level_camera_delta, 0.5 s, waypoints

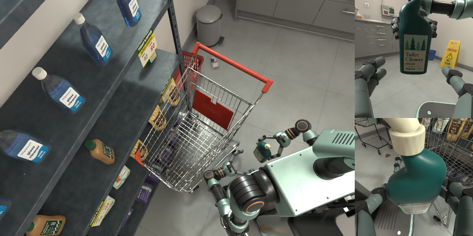R 322 1261 348, -77 53 -36, -43 0 90, 83, tips 0 -51 146, 12 49 147, -12 49 147. L 226 1323 305, 91 1 41, 41 0 -91, 102, tips 0 60 145, 12 -59 147, -12 -59 147. Camera 1987, -12 90 41, 99 13 0

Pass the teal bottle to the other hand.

R500499500500500500486t500526497i500478498m500478498 L592502541500496501498t500499500i500501500m500501500
